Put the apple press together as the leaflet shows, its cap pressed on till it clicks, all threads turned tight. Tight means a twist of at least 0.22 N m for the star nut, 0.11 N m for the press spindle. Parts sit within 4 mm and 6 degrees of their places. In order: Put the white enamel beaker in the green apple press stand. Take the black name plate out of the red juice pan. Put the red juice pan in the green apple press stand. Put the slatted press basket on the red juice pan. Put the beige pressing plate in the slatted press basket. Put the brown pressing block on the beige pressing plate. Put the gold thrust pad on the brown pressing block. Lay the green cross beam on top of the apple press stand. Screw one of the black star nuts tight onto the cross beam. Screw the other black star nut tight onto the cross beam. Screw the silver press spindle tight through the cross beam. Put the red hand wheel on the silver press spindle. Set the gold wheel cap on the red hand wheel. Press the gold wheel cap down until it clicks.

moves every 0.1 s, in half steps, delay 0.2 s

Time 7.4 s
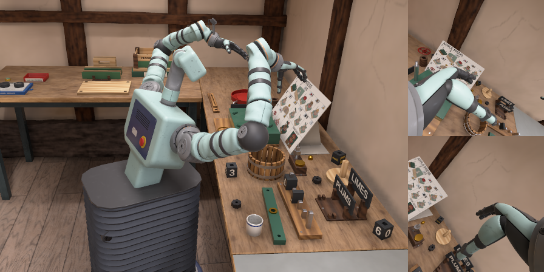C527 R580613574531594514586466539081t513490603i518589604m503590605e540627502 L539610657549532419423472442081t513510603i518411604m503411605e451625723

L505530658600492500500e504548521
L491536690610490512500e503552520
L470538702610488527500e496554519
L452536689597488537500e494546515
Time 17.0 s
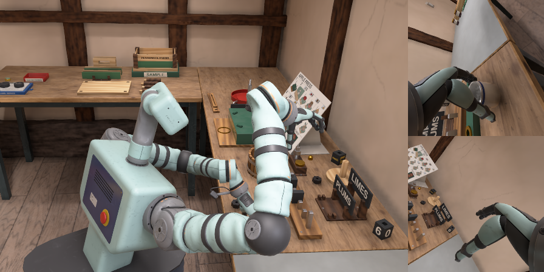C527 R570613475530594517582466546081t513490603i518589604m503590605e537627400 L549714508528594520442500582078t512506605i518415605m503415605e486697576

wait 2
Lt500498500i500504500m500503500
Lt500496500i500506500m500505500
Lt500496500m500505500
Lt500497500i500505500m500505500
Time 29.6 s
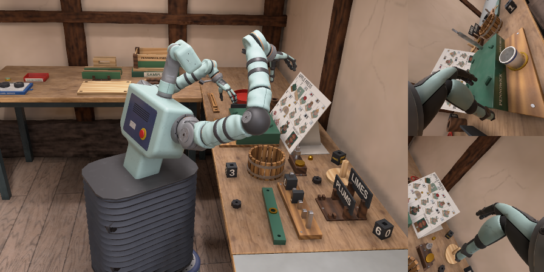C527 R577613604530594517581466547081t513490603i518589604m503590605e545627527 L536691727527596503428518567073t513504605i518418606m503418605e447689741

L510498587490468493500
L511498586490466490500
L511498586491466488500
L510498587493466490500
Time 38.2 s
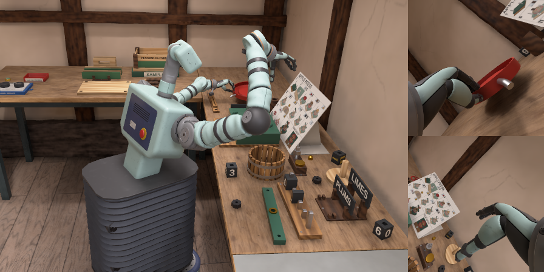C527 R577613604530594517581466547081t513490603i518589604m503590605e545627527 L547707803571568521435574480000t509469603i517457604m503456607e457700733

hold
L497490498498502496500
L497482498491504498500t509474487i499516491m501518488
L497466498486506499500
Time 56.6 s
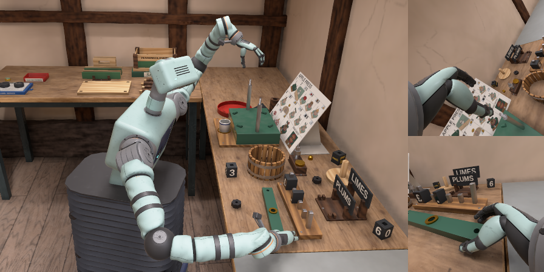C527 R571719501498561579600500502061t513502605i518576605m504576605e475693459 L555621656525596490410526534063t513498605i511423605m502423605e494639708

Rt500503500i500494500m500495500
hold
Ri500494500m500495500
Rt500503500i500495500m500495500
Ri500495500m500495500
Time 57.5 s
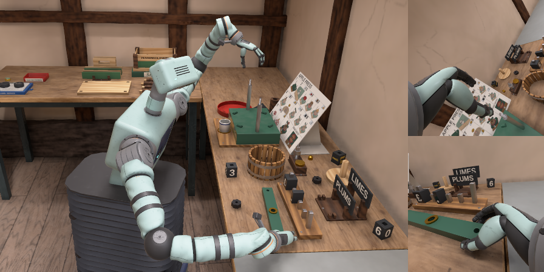C527 R571719501498562579600500502046t513507605i518565605m504566605e475693459 L555621656525596490410526534063t513498605i511423605m502423605e494639708

Rt500504500i500495500m500495500
Ri500495500m500495500
Rt500499500i500501500m500495500
Rt500511499i500494499m500497499
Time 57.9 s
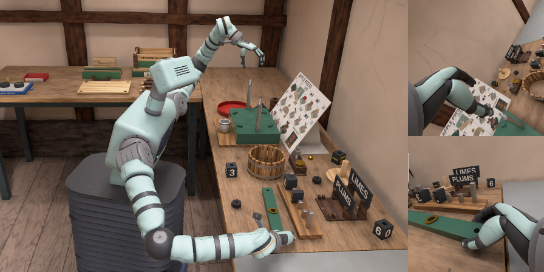C527 R572719501499561579600500502038t513509605i518560605m504559606e475693459 L555621656525596491410526534063t513498605i511423605m502423605e494639708

Rt501524495i500486496m500494497
Rt502530492i499482494m500492496
Rm500491497
R498496499t502530492i499480494m500488497
Rt503531492
Rt503531491i500480493
Rt503532491i500480493m501488496
Rt503534489i500479492
R497488500496500499500
R498470503488500499500
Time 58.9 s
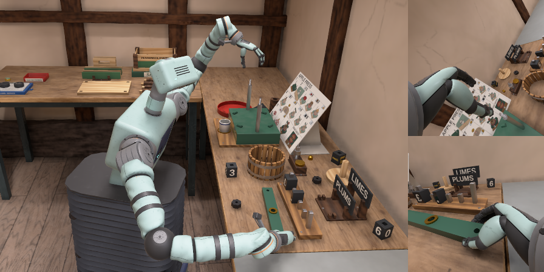C527 R571719501499562579600500502034t513512605i518558605m504559606e475693459 L555621656525596490410526534063t513498605i511423605m502423605e494639708

R497448508481500498500
R498430513473500500500
R498420519470500500500
R498418523470498500500
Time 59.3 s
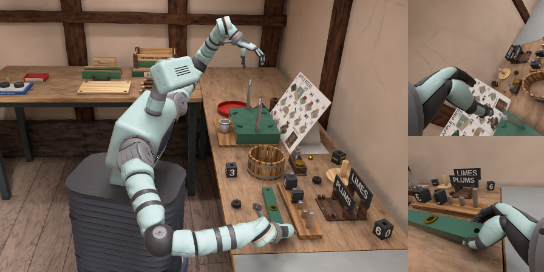C527 R571712501499570571600500501034t513512604i519558605m504559606e475687457 L555621656525596491410526534063t513498605i511423605m502423605e494639708

R497422528468498499500
R496424532468498499500
R497424535468498499500
R497426540468500499500
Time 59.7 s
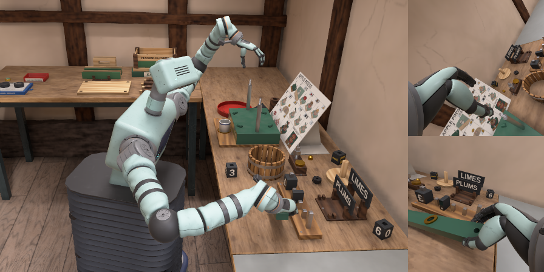C527 R571696506499585552600500502034t513512604i519558605m504559606e479673455 L555621656525596491410526534063t513498605i511423605m502423605e494639708

R498428546468500499500
R497430550468498499500
R495430554470498500500
R495430556470500500500
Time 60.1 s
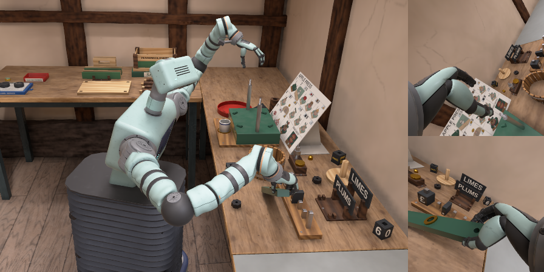C527 R571682515500595530600500502034t513512604i519558605m504559606e488661459 L555621656525596491410526534063t513498605i511423605m502423605e494639708

R496430559468500499500t504534490m500488495
R496432562468498499500
R496434562468498499500
R497434565468500499500
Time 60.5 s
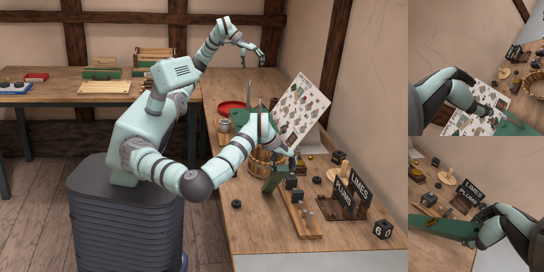C527 R571666529500600503600500502034t514512605i519558605m504559605e502645472 L555621656524596491410526534063t513498605i511423605m502423605e494639708

R496434569470500500500
R495436571471500499500
R494440572470500497500
R495442574468500499500
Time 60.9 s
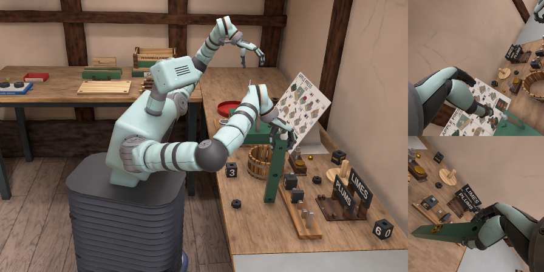C527 R571653543500598478600501502034t514512605i519558605m504558605e510630490 L555621656524597491410526534063t513498605i511423605m502423605e494639708

R495440574471500499500
R494436568474500498500
R492432561474500498500
R488428553474498498500
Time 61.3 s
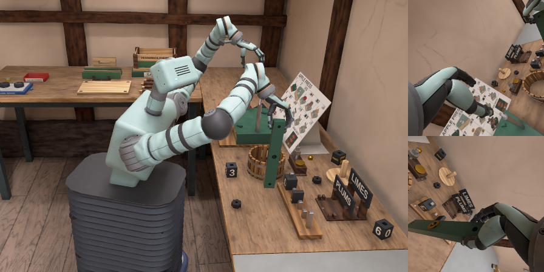C527 R571641558500590457600501501034t516512605i520558605m504558605e512618513 L555621657524596491410526534063t513498605i511423605m502423605e494639708

R479426539477498498500
R464428515481500498500
R455440484486502499500
R453462450493504500500t500535489i497478492
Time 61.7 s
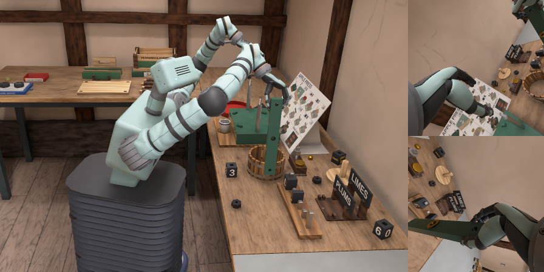C527 R567626567501581441600500502034t516512605i520558605m504558605e507609529 L555621657524596490410526534063t513498605i511423605m502423605e494639708

R455482427497504500500e480482430
R456492418500504500500e478488422
R456496418500506500500e472488424
R454494421499506502500e468490429
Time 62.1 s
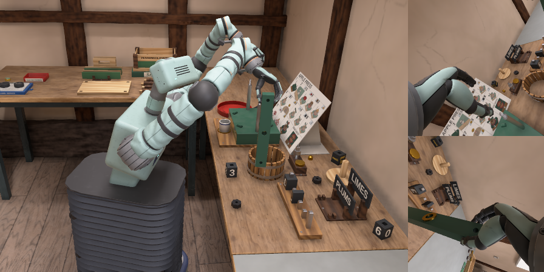C527 R558621555500579438600500500034t516512605i518558605m504558605e502604520 L555621657525596490410526534063t513498605i511423605m502423605e494639708

R457492431
R466492442502504501500t499535489
R475494459
R489496482
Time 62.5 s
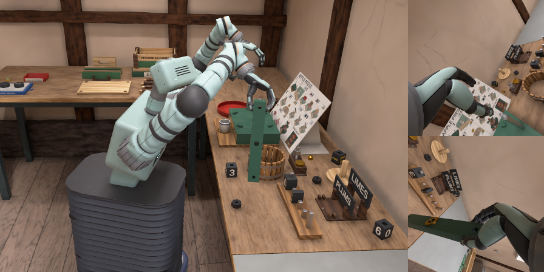C527 R550621539498579438600500497034t516512605i518558605m504558605e495601503 L555621656525596490410526534063t513498605i511423605m502423605e494639708

Rt498534489m500489496
hold
R496494499
hold
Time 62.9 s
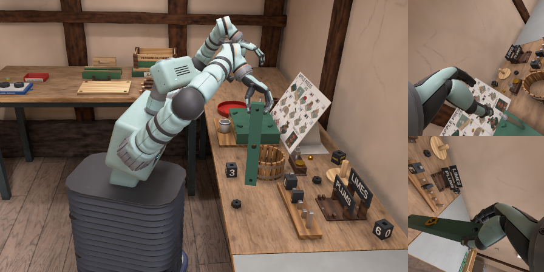C527 R548621535497579439600500496034t515512605i518558605m504558605e492601499 L555621657524596490410526534063t513498605i511423605m502423605e494639708

R494492498498502499500
R494492498
R494494498
Rt498534490
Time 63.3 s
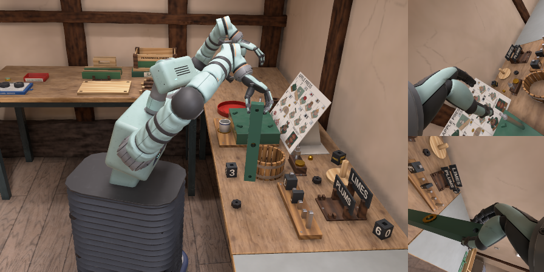C527 R548621535497579438600500495034t515512605i518558605m504558605e491601499 L555621656525596490410526534063t513498605i511423605m502423605e494639708

R497494498
hold
hold
B500501503
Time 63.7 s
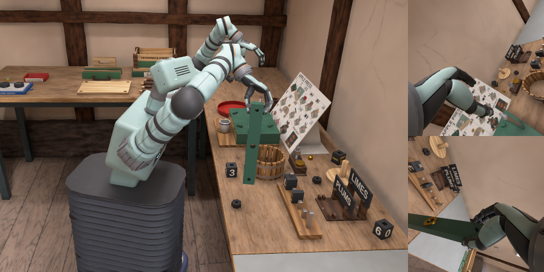C527 R548621535497579438600500495034t513512605i518558605m504558605e491601499 L555621656524596490410526534063t513498605i511423605m502423605e494639708

B499504508
B499507514
R495492506499500502500 B498510521
B497512527
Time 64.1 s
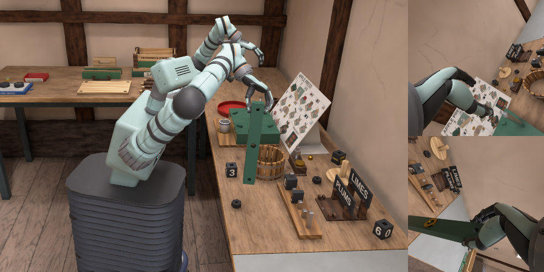C527 R549621538498579438600500497034t513512605i518558605m504558605e493601502 L554621660525597491409526532063t513498605i511423605m502423605e491639711

B497515533
B497518539
R497494500 B496520545
B495522550
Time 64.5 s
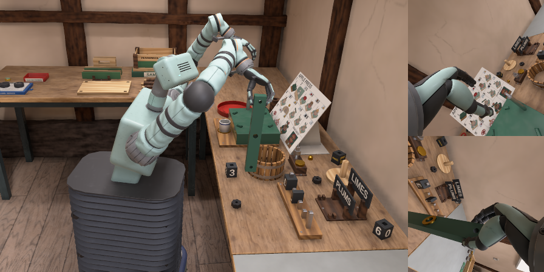C527 R552621555503579438600500505034t513512605i518558605m504558605e499601511 L547621676525596493406526524063t513498605i511423605m502423605e483639719

B494525555
B494527559
B493529563
B493530568
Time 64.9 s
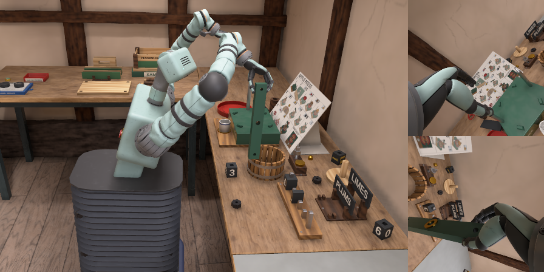C527 R556621585513579440598501521034t513512605i518558605m504558605e509601533 L531621704526597497404526508063t513498605i511423605m502423605e461639736

B492532571
B492534574
B492535577
B491535579
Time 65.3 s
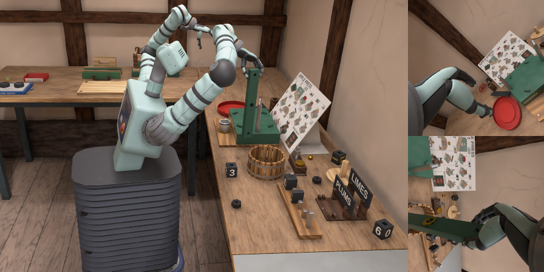C527 R552621626525579444591501541034t513512605i518558605m504558605e518601564 L503621737526597503404526488063t513498605i511423605m502423605e429639753

B491536580
B491537582
B490537583
B490537583
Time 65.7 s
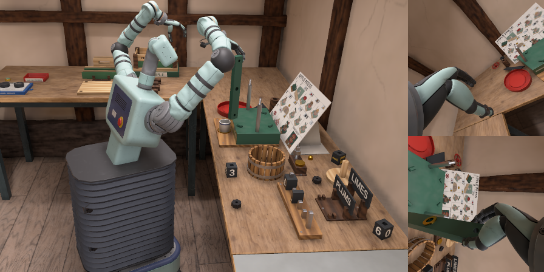C527 R534621677540579453576500565034t513512605i518558605m504558605e518601612 L456621770524596510411526462063t513498605i511423605m502423605e376639765

B491537583
B491537582
B491537581
B491536579
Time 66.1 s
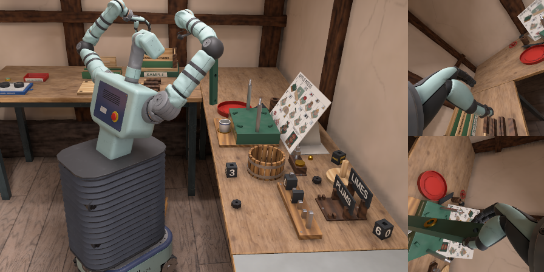C527 R506621717551578465557501582034t513512605i518558605m504558605e507601650 L406621787521596516424526440063t513498605i511423605m502423605e331639762

B491535577
B491534575
B492532572
B493530568
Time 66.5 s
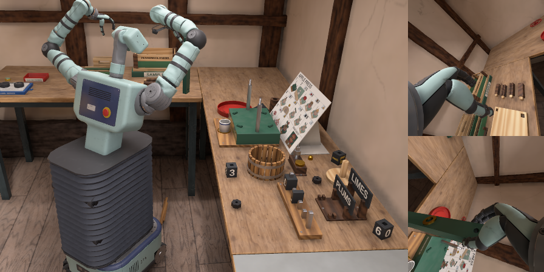C527 R471621748558579478535500594034t513512605i518558605m504558605e488601683 L357621792517596520441526424063t513498605i511423605m502423605e290639749

B493529565
B494527561
B494525556
B495523551
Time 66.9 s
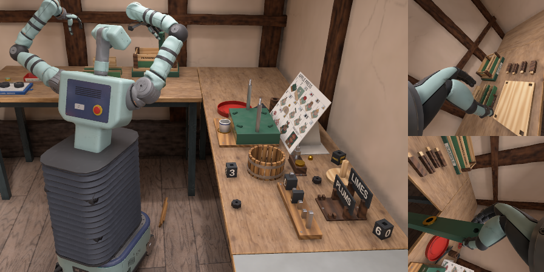C527 R437621766561579490516501599034t513512605i518558605m504558605e467601706 L316621786512596523457526414063t513498605i511423605m502423605e259639730

B495521545
B496518540
B497516535
B498513529
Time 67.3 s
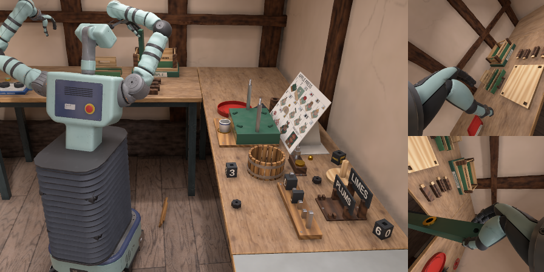C527 R413621774562579498503500600034t513512605i518558605m504558605e453601717 L291621778509596525469526409063t513498605i511423605m502423605e244639717

B498510522
B498507516
B499505510
hold
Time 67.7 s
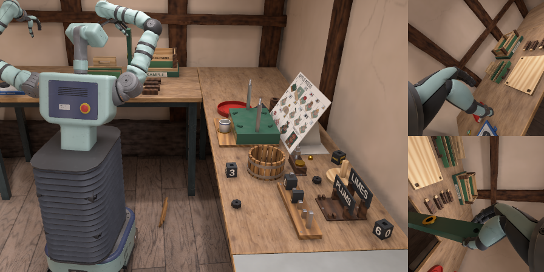C527 R397621777562579503495501600034t513512605i518558605m504558605e440601725 L276621772507596525476526406063t513498605i511423605m502423605e232639706

hold
hold
hold
hold
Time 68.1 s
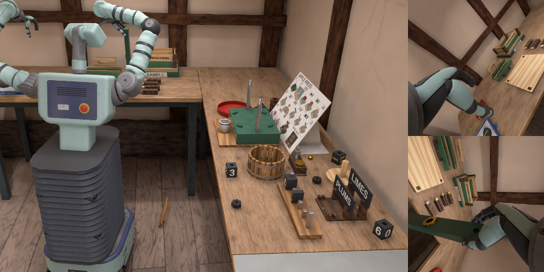C527 R396621778562579504493501600034t513512605i518558605m504558605e438601726 L274621771506596525477526406063t513498605i511423605m502423605e230639703

hold
R502510494 L498506496500506503500
R505528494 L498516496500514507500
R506542492499502502500 L497524498498522509500
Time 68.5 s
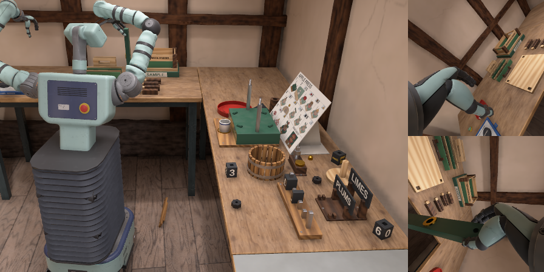C527 R395622777562579504493500600034t513512605i518558605m504558605e438601726 L273621771506596525475526407063t513498605i511423605m502423605e230641704

R506554489 L494532498497526510500
R507560488 L492536497499528512500
R507560488500502503500e518526519 L492534497500528513500
R505562486 L492534497500528513500
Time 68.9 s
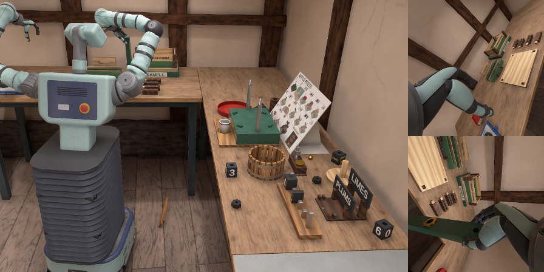C527 R397635776561579503494501600034t513512605i518558605m504558605e442604727 L272629771504597524456523413063t513498605i511423605m502423605e229650709

R507562488 L494536498502530511500
R507560488 L492536497503530512500
R506560489500502503500 L492536497503528512500
R506560489 L494536495503528512500
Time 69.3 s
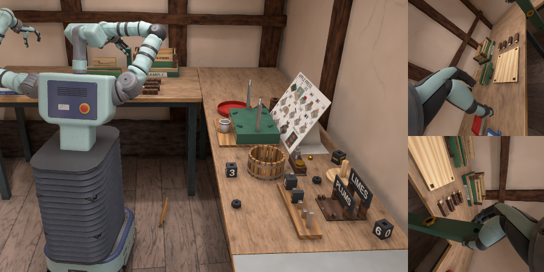C527 R398649774561580503495500600034t513512605i518558605m504558605e444608730 L270637771501597524438520424063t513498605i511423605m502423605e228657712

R506562489499502502500t501534490i499479492e507530525 L494536495503530512500
R506562489 L495538496503530512500
R505562494 L497546498503528512500e509548514
R504562495 L499556494502526511500e512556514
